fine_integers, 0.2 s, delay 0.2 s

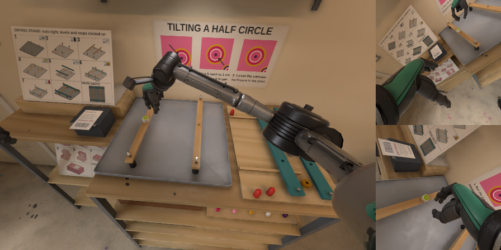R 614 -28 129, 0 0 -100, 94 34 0, 24, tips 16 30 123, 23 68 125, 6 70 124, -10 40 65, -22 39 59. L 398 324 218, 0 -1 -100, -93 37 0, 96, tips 15 12 123, 21 -106 124, 4 -106 125, -13 -107 122, -28 -104 102. Base. Head -15 38. Camera 121 -22 491, 70 -21 -68, -26 -97 2
61437,-2806,12888,17978,25715,39,2372,1576,3014,12323,2339,6799,12464,618,6972,12426,-996,4035,6520,-2164,3894,5861,39811,32354,21753,17612,-25898,102,9600,1502,1200,12308,2110,-10567,12423,399,-10621,12529,-1255,-10690,12154,-2815,-10438,10222,0,0,0,-2632,6634

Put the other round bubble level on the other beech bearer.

56749,-12001,12978,17751,25922,-120,3175,1548,2290,12389,2339,6999,12564,620,7035,12488,-996,4030,6694,-2058,3864,5916,39805,32282,21770,17619,-25906,84,9600,1502,1200,12308,2110,-10567,12423,399,-10621,12529,-1255,-10690,12154,-2815,-10438,10222,-3,-2,1,-2651,6622
